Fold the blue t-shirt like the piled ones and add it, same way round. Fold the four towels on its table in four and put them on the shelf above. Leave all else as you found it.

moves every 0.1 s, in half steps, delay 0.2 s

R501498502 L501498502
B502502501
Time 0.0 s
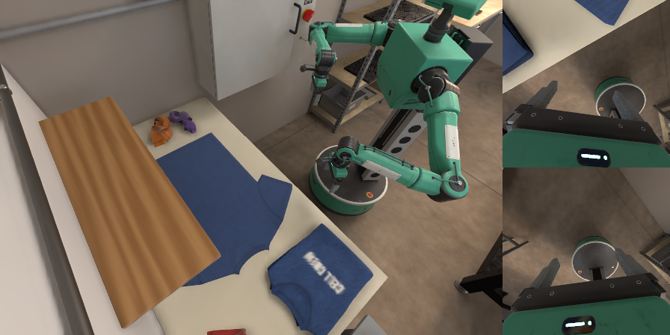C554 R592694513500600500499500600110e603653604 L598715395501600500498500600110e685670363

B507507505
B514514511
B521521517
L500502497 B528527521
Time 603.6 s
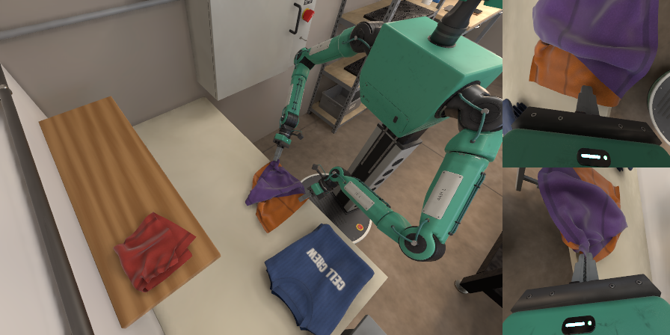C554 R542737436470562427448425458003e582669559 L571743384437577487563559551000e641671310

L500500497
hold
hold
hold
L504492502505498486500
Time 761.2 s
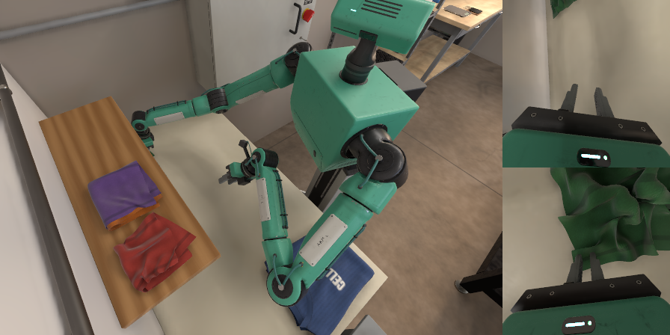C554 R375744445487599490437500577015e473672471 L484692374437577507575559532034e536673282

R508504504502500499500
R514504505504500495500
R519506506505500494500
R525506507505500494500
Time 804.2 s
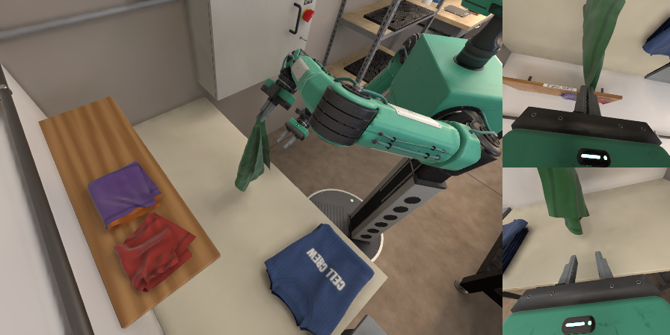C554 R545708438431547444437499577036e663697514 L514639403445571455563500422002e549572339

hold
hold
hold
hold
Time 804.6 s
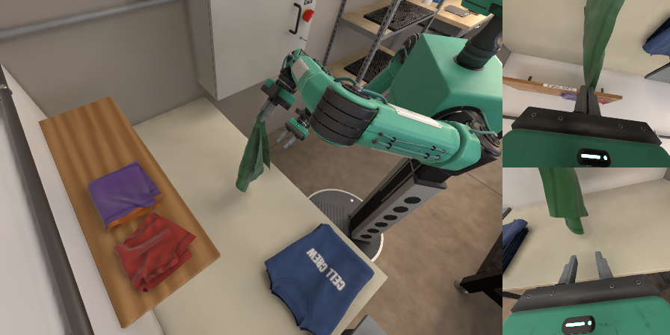C554 R545708438431547444437499577036e663697514 L514639403445571455563500422002e549572339

hold
hold
hold
R500496500 L502500499500488497500e502490516
R497494500 L500500500504478492500e504482526
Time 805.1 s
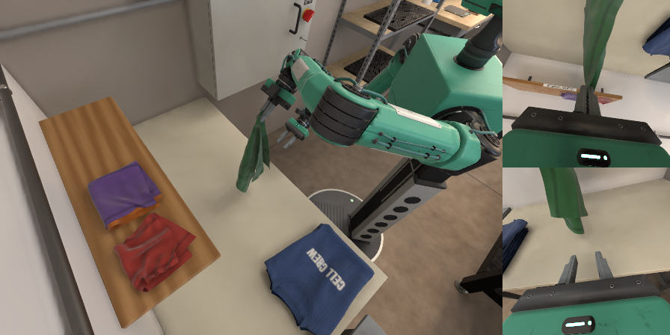C554 R545708438431547444437499577036e663697514 L514639403445571455563500422002e549572339

R497492500498500501500 L500500500506474491500
R497492500 L500500500506472491500e502490523
R496492498 L499500498506472491500e504484526
R496494498 L500496500505474494500
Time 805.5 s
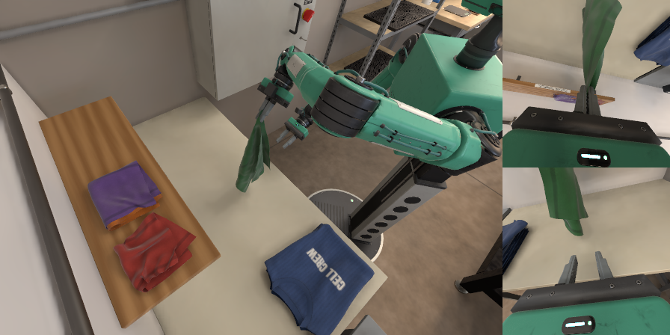C554 R544707438431546444437500577036e662697514 L513640404456575450574498433002e550569344

R497494500498500501500 L503500500505474494500
R497494500 L502500499506474491500e496510515
R496494501 L500500500506472491500e501498519
R494492499500500500503 L500498500505472496500e505490524
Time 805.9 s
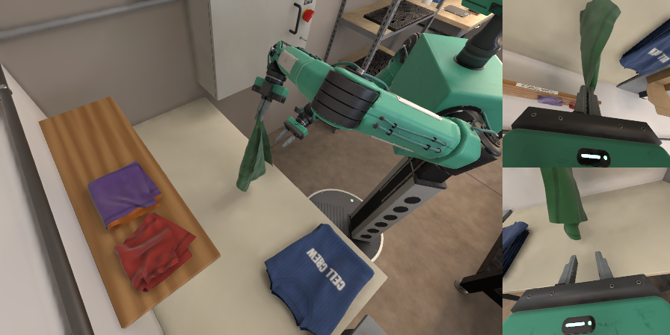C554 R543706438431545443437500577036e661697514 L513640404471579446586496449002e550569347

R494492499 L500500500503472498500
R497492500500500503500 L500500500505472496500
R497494500 L502500499505472496500e495510511
R496494498 L502500499504472499500
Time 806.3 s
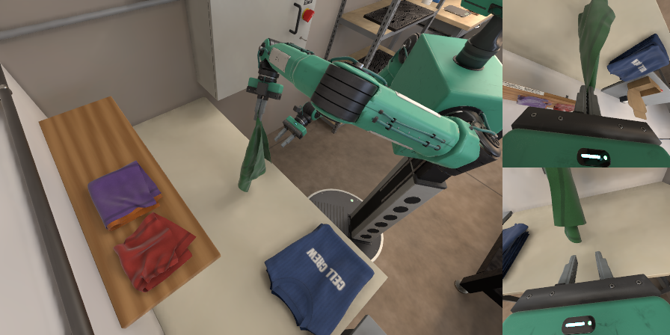C554 R542704438431545443437500577036e660697514 L512640404486581444594494468002e550569351

R496492498 L502498499504472499500
R496494498498500501500 L499500498503472498500
R494494499 L499500498503472498500
R494494499 L500500500503472498500
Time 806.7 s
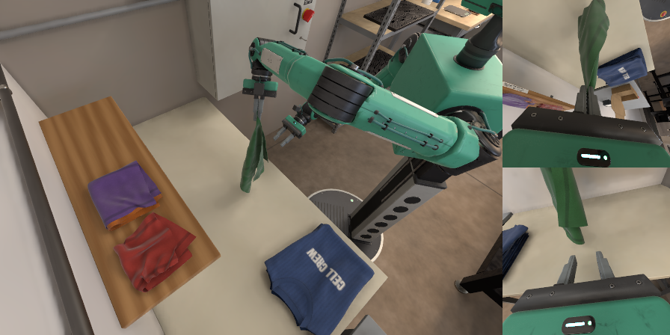C554 R540703438431544443437500577039e659697514 L512640404499583445599494488002e549571352

R496492501 L502500499504472499500
R497492500 L502500499504472499500
R496492498498502501500 L502498499503472498500e497510507
R494494499 L502500499503472498500
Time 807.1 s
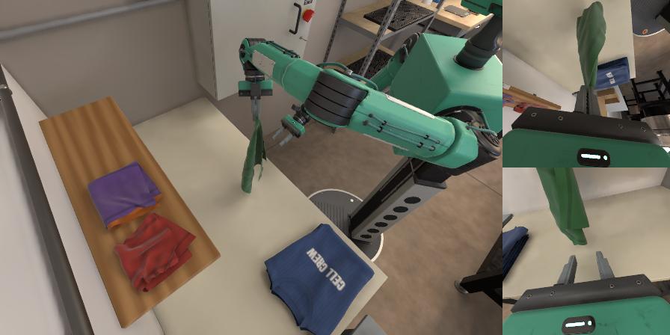C554 R539702438430544443437500577039e657696514 L512641404511585448599492509002e548573352

R496494501 L500500500503472498500
R496494501 L500500500503472498500
R494494499 L500498500504472499500
R494494499500500503500 L502498499504472499500
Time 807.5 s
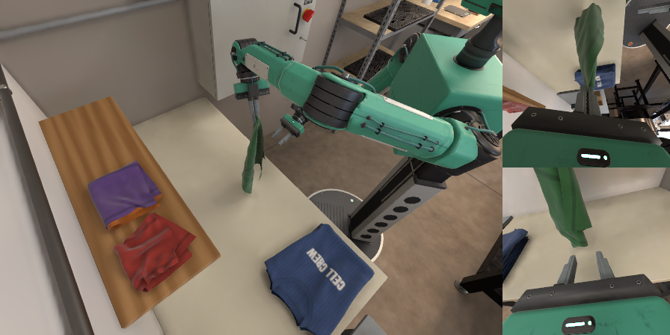C554 R538701438430543443437500578039e657697513 L511641405523586454595490529002e547576352

R496494498 L502500499503472498500
R496494498 L502500499503472498500e497510500
R494494499 L500500500506472498500
R494494499 L502498499506472498500
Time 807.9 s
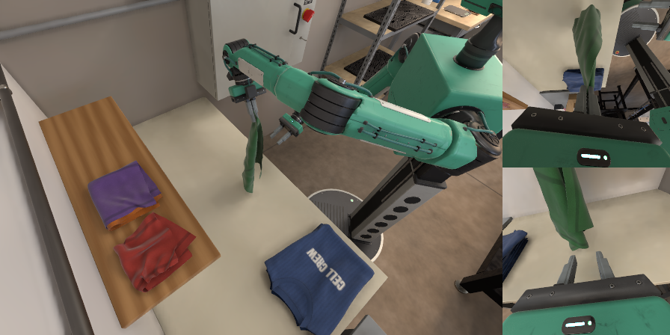C554 R536701438429542443437500578039e656697513 L511641405532586461588488545002e547577351

R494494499498500501500 L502500499503472498500
R494494499 L502498499503472498500
R496494501 L502500499503472498500
R496494501 L500500500503474498500e500506493
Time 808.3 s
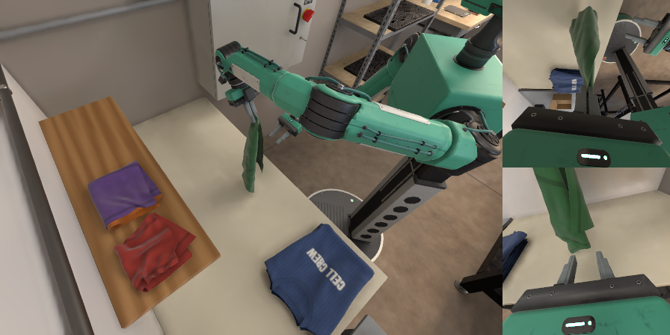C554 R534700438429541443437500578039e654696513 L510641405541587472575485564002e546579348

R497496500 L502500499502484499500
hold
L504498499501498502500
hold
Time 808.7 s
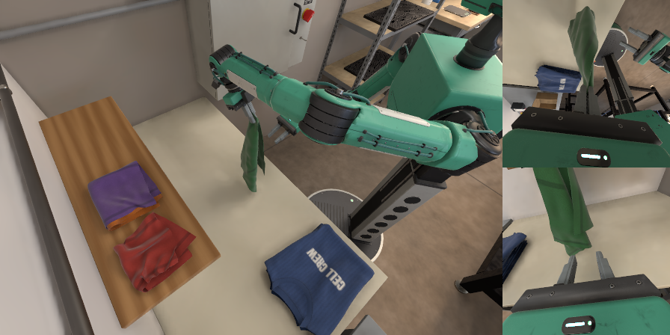C554 R533699438429541443437500578039e653696513 L510642405546587480565483575002e546580346

L502496499500500500500
hold
hold
hold
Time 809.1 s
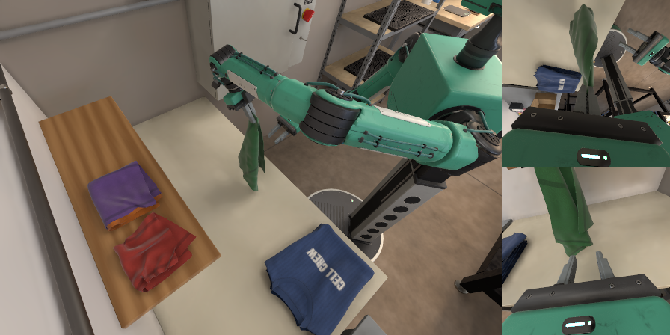C554 R533699438429541443437500578039e653696513 L510641405545587480564483575002e546580346

hold
L504498499
L506498498
hold
